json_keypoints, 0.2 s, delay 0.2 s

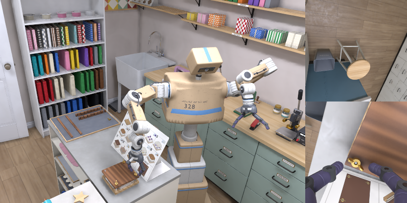R 446 -455 949, 0 0 -100, -65 -76 0, 40, tips 0 -29 146, 0 28 147. L 420 205 1193, 42 7 -91, 68 63 37, 126, tips 0 101 127, 0 -100 130. Base. Camera 1578 -585 2031, -87 16 -48, 15 99 5
{"right": {"points": [446.8, -455.0, 1069.4, 465.9, -432.7, 949.2, 426.7, -478.0, 949.5], "thumb": [0.0, -28.7, 146.0], "index": [0.0, 27.8, 146.6]}, "left": {"points": [369.7, 196.3, 1301.4, 469.5, 251.4, 1219.3, 369.6, 159.1, 1165.9], "thumb": [0.0, 101.1, 127.0], "index": [0.0, -99.9, 130.2]}, "base": [0.0, 0.0, 0.000]}

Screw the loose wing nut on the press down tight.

{"right": {"points": [446.8, -455.4, 1060.9, 463.9, -432.4, 940.8, 428.4, -478.8, 941.0], "thumb": [0.0, -26.2, 146.0], "index": [0.0, 25.4, 146.5]}, "left": {"points": [369.7, 196.3, 1301.0, 469.6, 251.4, 1219.0, 369.8, 159.0, 1165.6], "thumb": [0.0, 100.6, 126.4], "index": [0.0, -101.9, 128.8]}, "base": [0.2, 0.1, 0.000]}
